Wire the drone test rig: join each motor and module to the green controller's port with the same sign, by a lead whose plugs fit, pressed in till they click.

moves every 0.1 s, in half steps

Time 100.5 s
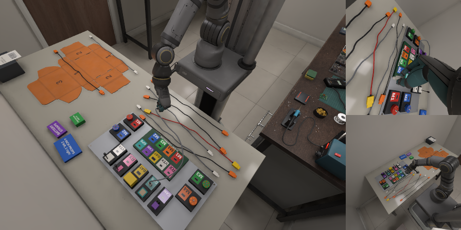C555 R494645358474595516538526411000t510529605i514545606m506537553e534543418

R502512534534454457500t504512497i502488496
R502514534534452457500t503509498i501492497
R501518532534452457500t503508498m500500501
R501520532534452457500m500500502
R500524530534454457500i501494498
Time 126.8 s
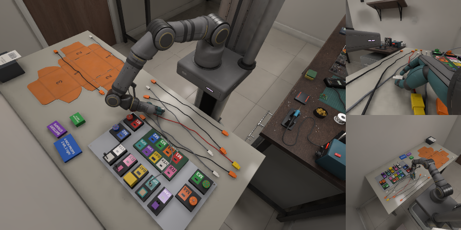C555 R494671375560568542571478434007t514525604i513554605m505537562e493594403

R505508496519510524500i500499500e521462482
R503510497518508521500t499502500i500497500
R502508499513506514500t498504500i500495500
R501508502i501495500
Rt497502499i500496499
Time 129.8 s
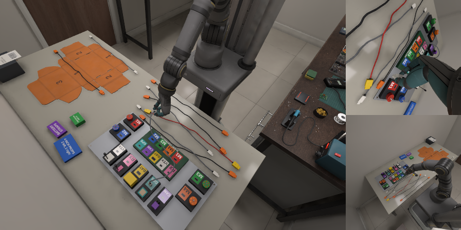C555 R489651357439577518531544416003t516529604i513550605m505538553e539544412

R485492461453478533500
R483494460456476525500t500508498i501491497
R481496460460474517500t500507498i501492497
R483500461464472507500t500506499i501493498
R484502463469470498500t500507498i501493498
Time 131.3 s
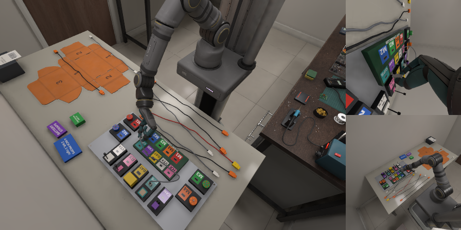C555 R477658330454571448572496431003t516529604i513550605m505538553e511561405

R490522487500498500500
R495512493
R497504499
hold
hold
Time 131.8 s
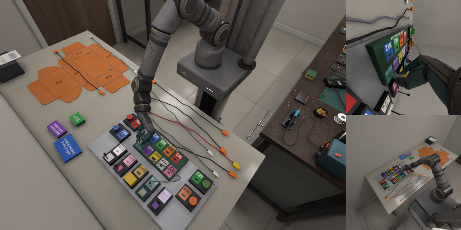C555 R476661328454571447573496432003t516529604i513550605m505538553e509564403

R497502499507498495500
R495504498511498491500
R493506499
R496508500507500495500
R496508502
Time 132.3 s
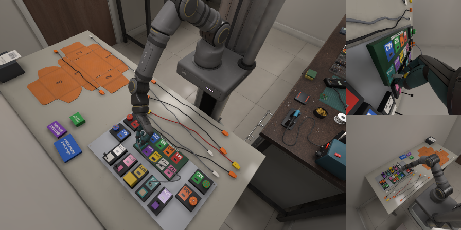C555 R475663328458576451573496432003t516529604i513550605m505538553e509565402

R498508501499502498500
R498508501497504497500
R498508501496504495500
Ri501492497
Rt501508498i501490497
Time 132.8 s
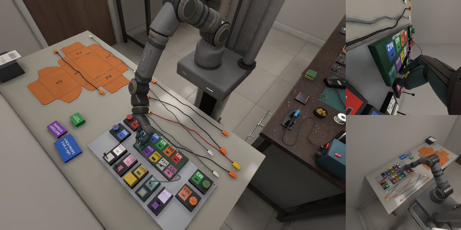C555 R475664328458576450572494431003t515529604i513550605m505538553e508566402

Rt502510497i502489496
Rt502512496i502487495
Rt503513495i503486494
Rt503515495i503485494
hold
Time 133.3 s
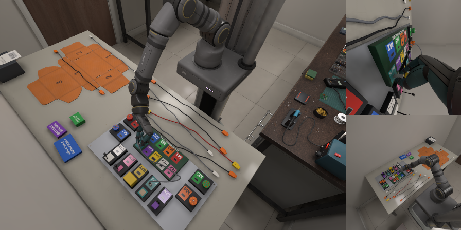C555 R475664328459576450572494431002t515529604i514549605m505538553e508566402

hold
R500504500496498502500t502515494i502483493
R498506501495496504500t502516494
R498508501494498502500
R498510501496500500500
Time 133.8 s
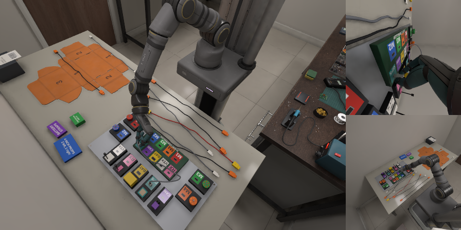C555 R475664328458574447573493432001t515530604i514550605m505538553e507567402

R498510501
hold
hold
Rt505515494
hold
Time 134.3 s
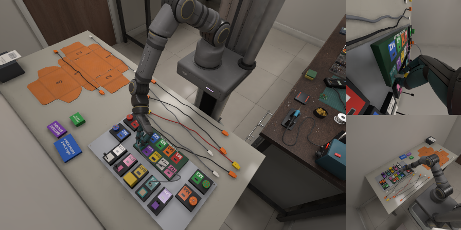C555 R475664328458574447573492432001t514530603i514550605m505538553e507567402

hold
hold
hold
R498506501498500501500t505519492i503479490
R499506503494502502500i503478490
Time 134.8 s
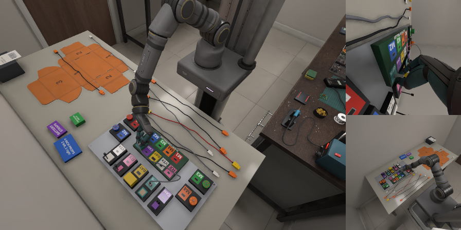C555 R475664328458573446573492432001t516530603i514550605m505538553e507567402

R499508503494504501500t505520492
R499512503492504497500
R496514502496504495500
R496516502
R496516500499504498500
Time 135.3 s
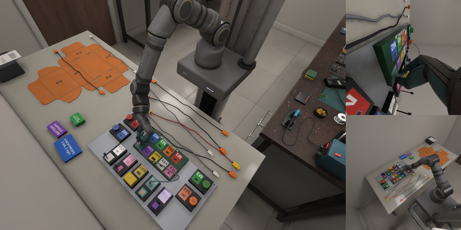C555 R474665329458571444571488431001t516530603i514550605m505538553e505568403

R496516502
R496516502
R496514502502500499500
hold
R497512499504500500500
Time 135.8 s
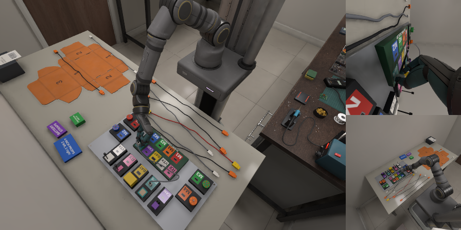C555 R474666329458571444571487430001t516531603i514550605m505538553e505569403

hold
hold
R498512501503500501500
hold
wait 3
R501502497507496506500t505518492i503479490
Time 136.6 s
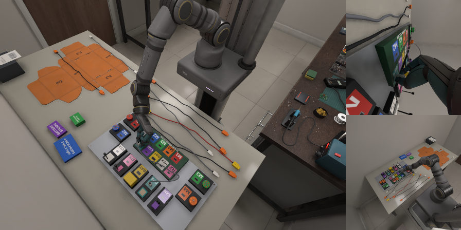C555 R475666329457571445571489430001t516531603i514550605m505538553e505569403

R505496496512490512500
R507492495513488514500t505517493i503480491
R507492495511492510500t503517493
R506494498i502482492
Ri503484493
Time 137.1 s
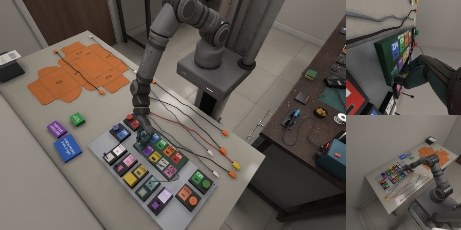C555 R475665328455572447575499434002t519529604i516548605m505538553e508566402

R504496500500498500500i500482492
Ri497480490
Ri499481491
hold
Ri501483492
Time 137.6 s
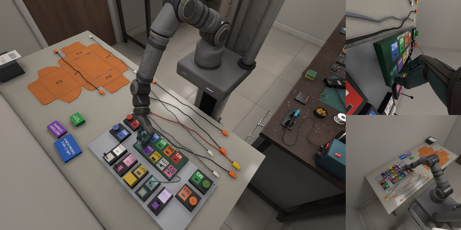C555 R475665328455572447575499434002t518529604i516548605m505538553e508566402

hold
R502492499501502497500
R502482499502504495500i503485494
R500478500503504492500
R498478501504504489500
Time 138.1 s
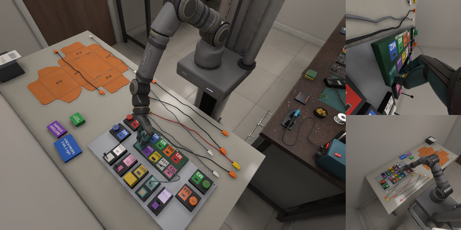C555 R475663328456574449575498433001t519529604i515549605m505538553e509565402

R496484502503504492500t500517493i501483492
R496494500502504495500t498510497i500488495
R497498499501502497500t496505499i501493498
Rt495505499i501494498
hold
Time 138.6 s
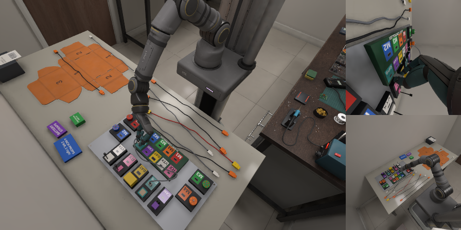C555 R475662328458576451573496432002t518528604i513549605m505538553e509565402

hold
hold
hold
R499502503500490504500t500508497i501493497
R499504503500482511500t500509497i501492497
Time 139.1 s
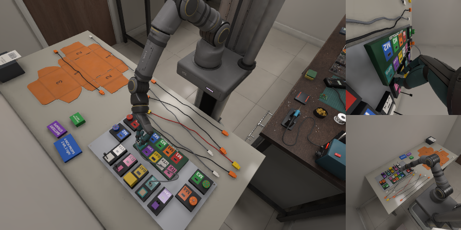C555 R475662328458576450574497433003t517528604i513549605m505538553e509565402

R499508503500474515500t500510497i502491497
R501510502500474515500
R500510500500480511500t499509497
R500508500
R498506501
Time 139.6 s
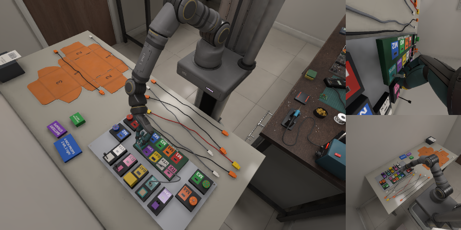C555 R475663328460573444583504445002t517529604i514550605m505538553e508567401

R498506501497500499500
R498508501497504497500
R498510501496506495500
hold
Rt501511497i501487496
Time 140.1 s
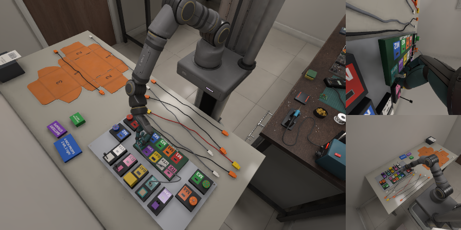C555 R475665328460572444582501443002t515529604i514550605m505538553e507568401

Rt502513496i502485495
Rt502515494i502483493
Rt502517493i503481492
Rt502519492i504480491
Rt502520492i503478490
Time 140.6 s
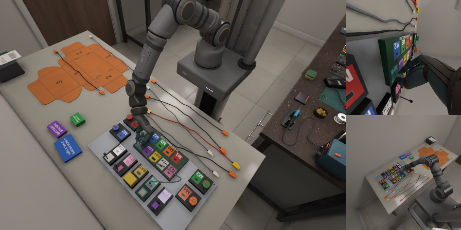C555 R475665328460572443582501443001t515530604i518549606m505538553e507568401

Rt503520492i499477489
Ri502478490
hold
hold
R500504500490510498500t504519492i503479491
